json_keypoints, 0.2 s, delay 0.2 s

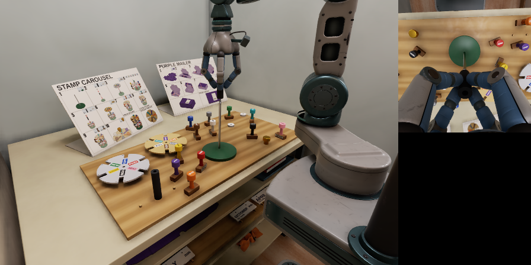R 466 46 276, 0 0 -100, 69 73 0, 16, tips 0 -17 156, 17 0 157, 0 18 157, -17 0 157. Base. Camera -85 543 452, 73 -53 -43, -60 -80 -2
{"arm": {"points": [466.2, 45.9, 396.4, 453.8, 33.1, 276.3, 478.7, 59.4, 276.4], "thumb": [0.0, -16.8, 156.3], "index": [17.5, 0.0, 157.5], "middle": [0.0, 18.4, 156.9], "ring": [-17.4, 0.0, 157.4]}, "base": [0.0, 0.0, 0.000]}

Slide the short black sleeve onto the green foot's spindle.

{"arm": {"points": [463.6, 45.2, 386.5, 457.1, 38.4, 266.4, 471.7, 53.8, 266.6], "thumb": [0.0, -7.1, 151.5], "index": [-1.5, 0.0, 147.2], "middle": [0.0, 0.6, 147.6], "ring": [1.5, 0.0, 147.2]}}
